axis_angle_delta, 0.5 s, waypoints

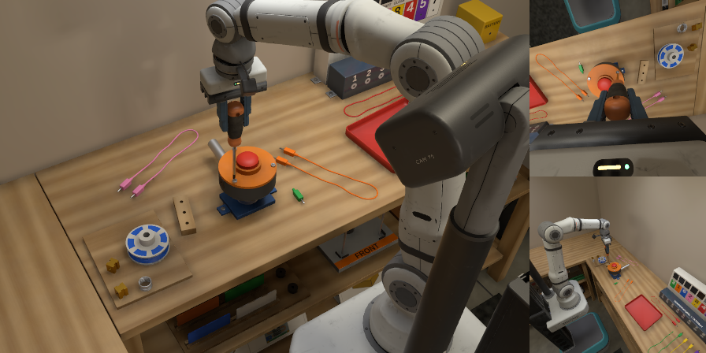R 478 124 1126, 1 0 -100, 15 99 0, 31. Base. Camera -334 593 1920, 59 -39 -71, -53 -84 2

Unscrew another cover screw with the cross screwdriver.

position: 0.2 0.2 0.1; rotation: 0.01 0.00 -1.00 67.0; gripper: 2.2
base: 0.0 0.0 0.0
